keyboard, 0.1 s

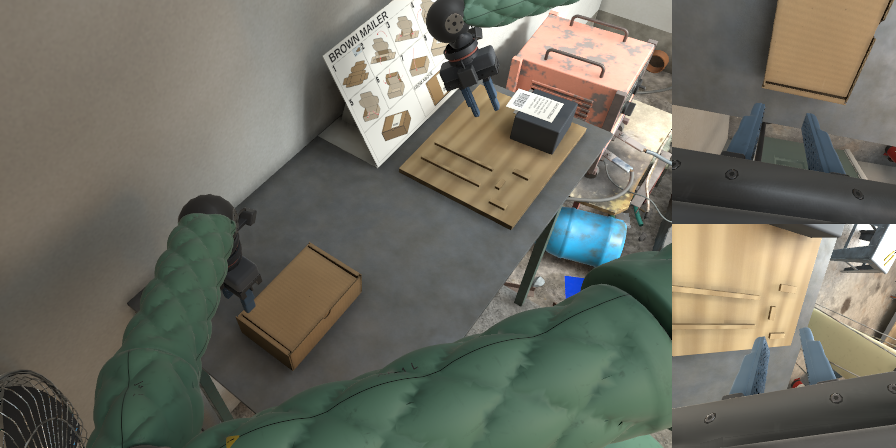R 273 851 967, 43 86 -29, 87 -47 -13, 33. L -223 878 527, 3 100 -2, 78 -3 -62, 40. Camera 1041, -5 79 61, 100 6 0

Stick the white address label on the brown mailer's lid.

R> d13 w20 e2 l3 z2
